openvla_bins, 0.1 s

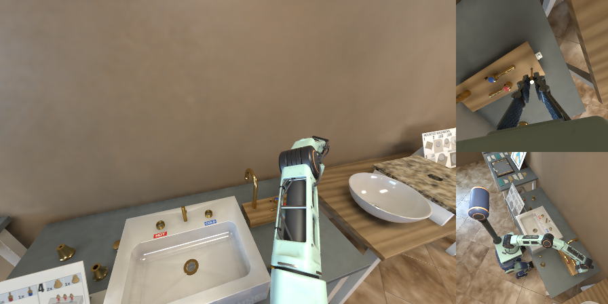R 398 207 882, -1 86 51, 100 -1 3, 13. Base. Camera 764, 0 -86 -51

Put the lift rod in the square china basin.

128 121 124 128 128 128 0 128 128 128
